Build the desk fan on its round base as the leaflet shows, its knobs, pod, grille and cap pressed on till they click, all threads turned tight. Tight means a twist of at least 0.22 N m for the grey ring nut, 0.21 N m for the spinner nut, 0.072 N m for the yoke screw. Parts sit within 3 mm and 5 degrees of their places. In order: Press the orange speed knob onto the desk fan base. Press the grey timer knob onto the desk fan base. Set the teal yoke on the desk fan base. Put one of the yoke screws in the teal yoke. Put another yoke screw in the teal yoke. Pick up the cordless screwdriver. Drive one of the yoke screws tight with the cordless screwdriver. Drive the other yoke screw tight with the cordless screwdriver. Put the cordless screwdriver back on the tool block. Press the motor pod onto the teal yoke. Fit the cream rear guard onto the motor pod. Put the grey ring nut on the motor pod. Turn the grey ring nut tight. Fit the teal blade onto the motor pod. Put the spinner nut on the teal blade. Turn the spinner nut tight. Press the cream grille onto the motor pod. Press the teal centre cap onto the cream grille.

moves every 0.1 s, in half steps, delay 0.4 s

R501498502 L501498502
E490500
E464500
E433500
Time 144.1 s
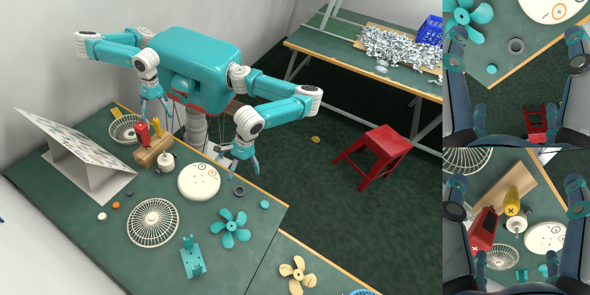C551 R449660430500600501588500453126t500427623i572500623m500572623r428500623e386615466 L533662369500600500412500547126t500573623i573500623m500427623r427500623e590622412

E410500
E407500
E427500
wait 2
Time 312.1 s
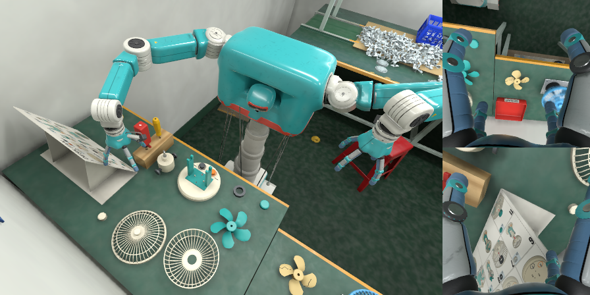C551 R428672381500600500422500438126t500427623i595500610m500572624r404500608e436613453 L617629351500600500594500533124t500569623i569500624m500431624r431500624e683582379

B499477498
B499477498
hold
B500477498
hold
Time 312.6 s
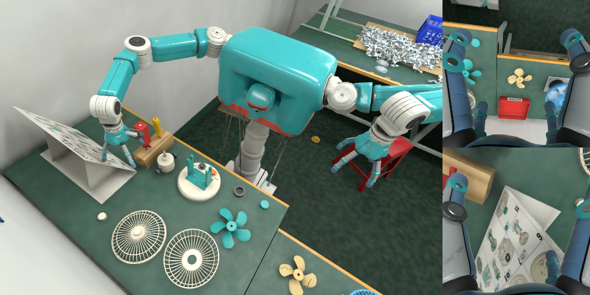C551 R427672383500600500420500440126t500427623i595500610m500572623r404500608e436613456 L615629350500600500595500531124t500569623i569500624m500431624r431500624e682582377

hold
hold
hold
hold
R492484506500506500500t500508500m500493500 B500500500
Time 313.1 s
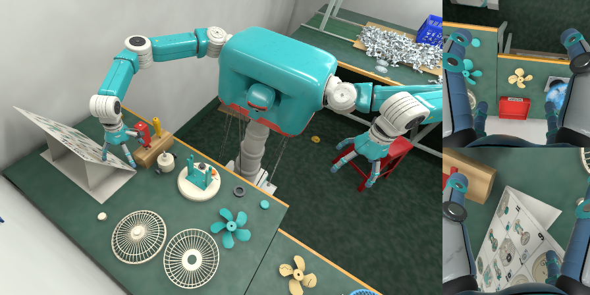C551 R427672384501600500420500440126t500427623i595500610m500572623r404500608e436613456 L614629350500600500595500531124t500569623i569500624m500431624r431500624e682582376

R479474513500512500500t500512500m500488500
R461478525498520501500t500511500
R450492532497522499500t500509499m500490499
R442502537497524499500t500507499m500490499
R443510539497526499500t500505500m500489500
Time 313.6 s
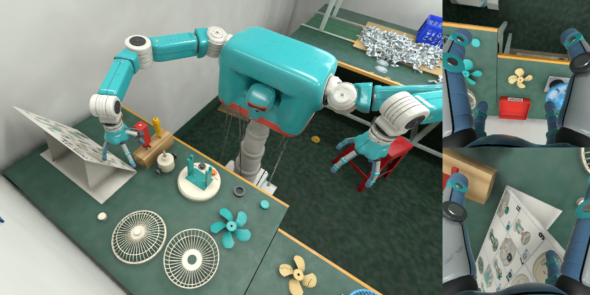C551 R425670385500600500418500442124t500431624i595500610m500569624r404500608e436612457 L614629350500600500595500531124t500569623i569500624m500431624r431500624e682582376

R445512540497526499500t500505500m500488500
R447514544497526497500t500506500m500488498
R450516547495526498500t500508500m500488496
R451516549495526498500t500508500m500488492e488500538
R456516551497524497500t500508500m500487490e492500538
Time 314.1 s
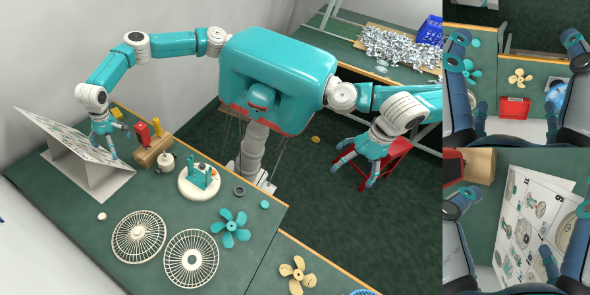C551 R411670394501600498408500462094t500444623i595500610m500552623r404500608e432613465 L614629350500600500595500531124t500569623i569500624m500431624r431500624e682582376

R460516554497524499500t500507498m500488492
R466516558497524499500t500508494m500489495
R469516561497526497500t500510491m500490498
R475514565497526497500t500512490m500488499
R480514565499526498500t500511493m500495500
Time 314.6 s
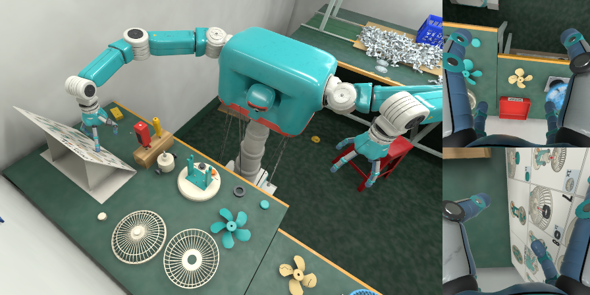C551 R398675407503600494401502485063t500456623i595500610m500532614r404500608e430614475 L614629350500600500595500531124t500569623i569500624m500431624r431500624e681582376

R482514566501524497500t500508497m500495500
R485516567501524497500t500506499m500497500
R487516568501526497500t500505500
R488516566502526499500t500505500
R487516566502524499500t500507500
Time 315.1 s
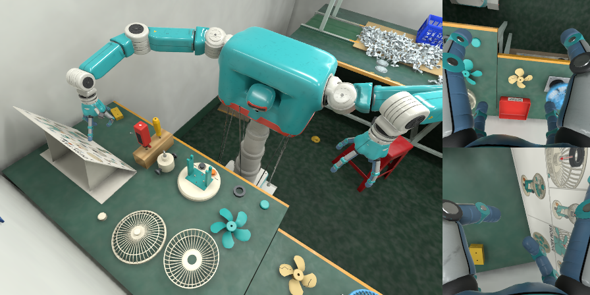C551 R390680423503600491400504509034t500472612i595500610m500519611r404500608e428615489 L614629350500600500595500531124t500569623i569500624m500431624r431500624e682582376

R485518567504524498500
R484518565504526500500t500505500
R481520562504526500500t500501498i501500499m500495497r500500501
R478522561504524500500t500501500m500499500
R476524562504524500500m500501500
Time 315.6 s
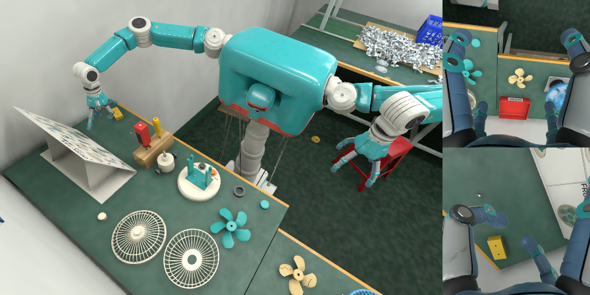C551 R386685441503600492405505532023t500480612i595500610m500517611r404500608e429614502 L614629350500600500595500531124t500569623i569500624m500431624r431500624e682582376

R477526559504524500500i502500498m500502501e502502510
R476528558504526500500
R475532554504526500500
R475538554504526500500
R476542547503524501500
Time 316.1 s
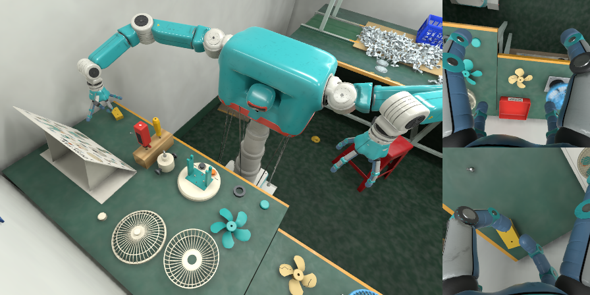C551 R380692458501600496416503554019t500483611i595500610m500515611r404500609e430615508 L614629350500600500595500531124t500569623i569500624m500431624r431500624e682582376

R479546539503524501500
R487544527501522502500
R493538514501516502500
R497520508500508500500
hold
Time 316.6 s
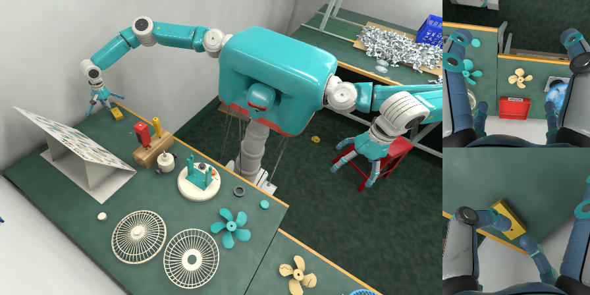C551 R374703472501600500431501572019t500483611i595500610m500516611r404500609e430621508 L614629350500600500595500531124t500569623i569500624m500431624r431500624e682582376

hold
hold
R502514499501500502500
R502528499
R502534499
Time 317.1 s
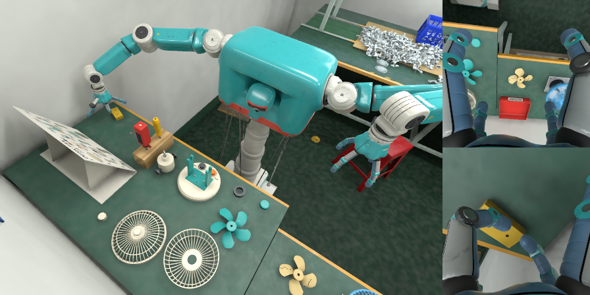C551 R372710475500600500439501579019t500483611i595500610m500516611r404500609e430625506 L614629350500600500595500531124t500569623i569500624m500431624r431500624e682582376

R502532499
R504532500
R505528502500502500500
R505516502
R507504506
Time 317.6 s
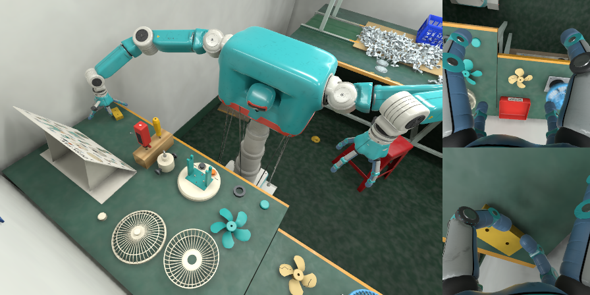C551 R372716475500600500439500579019t500483611i595500610m500516611r404500609e430629504 L614629350500600500595500531124t500569623i569500624m500431624r431500624e682582376

R508498508
R508498508
R506498504
hold
hold
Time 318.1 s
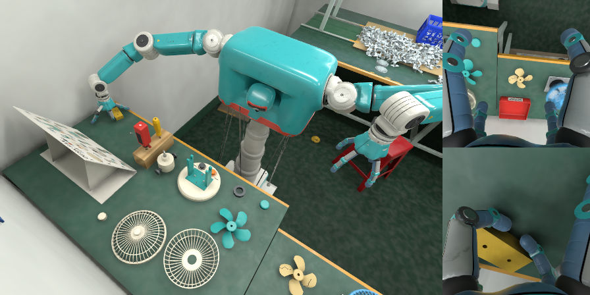C551 R374721475500600500439500580019t500483611i595500610m500516611r404500609e430631505 L614629350500600500595500531124t500569623i569500624m500431624r431500624e682582376

hold
R506498504
R509498507
R511496511m500501501
R513496510t500500499
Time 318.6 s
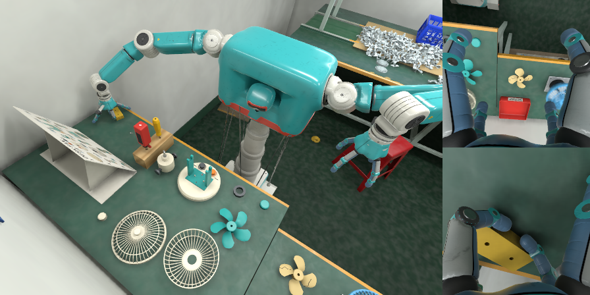C551 R375721476500600500439500580019t500484611i595500610m500516611r404500609e430631505 L614629350500600500595500531124t500569623i569500624m500431624r431500624e682582376

R513498510
R510496509m500500499
R503490503m500500499
R500480500t500500501
R506464504
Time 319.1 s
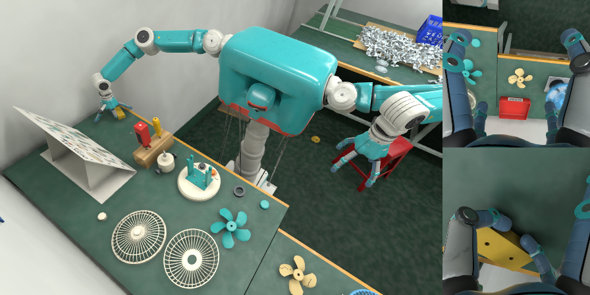C551 R377721478500600500440500580020t500484611i595500610m500517612r404500609e431629509 L614629350500600500595500531124t500569623i569500624m500431624r431500624e682582376

R516454513e503454527
R520450517e507446532
R519456514
R512472508
hold
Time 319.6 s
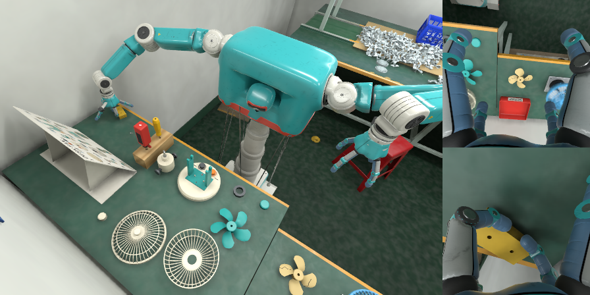C551 R379716479500600500439500580020t500484611i595500610m500516611r404500609e431622513 L614629350500600500595500531124t500569623i569500624m500431624r431500624e682582376

hold
hold
hold
R516500480501506502500
R532500458501516502500
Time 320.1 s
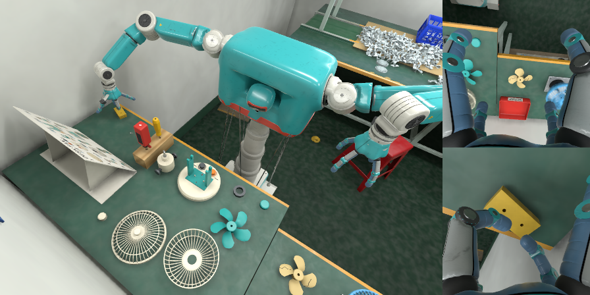C551 R382709482500600500440500580020t500484612i595500610m500516611r404500609e432616517 L614629350500600500595500531124t500569623i569500624m500431624r431500624e682582376

R543500443500522500500
R549502436500524500500
R551502431500526500500
R551502431500526500500
R549502432498526501500
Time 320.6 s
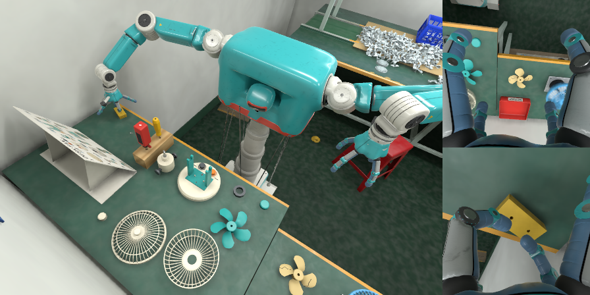C551 R386709476499600500446499584020t500484612i595500610m500516611r404500609e432616516 L614629350500600500595500531124t500569623i569500624m500431624r431500624e682582376

R550504433498526501500
R545508442500524500500
R536514452499518498500
R521524472499510498500e496514476
R507530491500504500500
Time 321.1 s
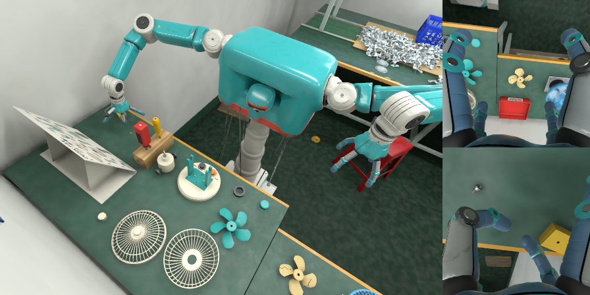C551 R400710457499600500467499595020t500484612i595500610m500516611r404500609e430618510 L614629350500600500595500531124t500569623i569500624m500431624r431500624e682582376

R502520499
hold
R501498502
hold
R501500502498502501500
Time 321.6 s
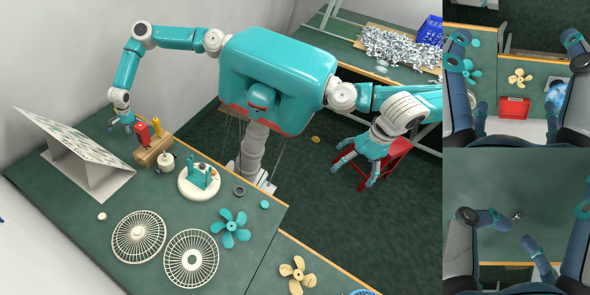C551 R406716448500600501478499598020t500484612i595500610m500516611r404500609e429622504 L614629350500600500595500531124t500569623i569500624m500431624r431500624e682582376

R497508499498512501500
R495518498500520500500
R495518498500516500500
R497512499498508501500
R500508500
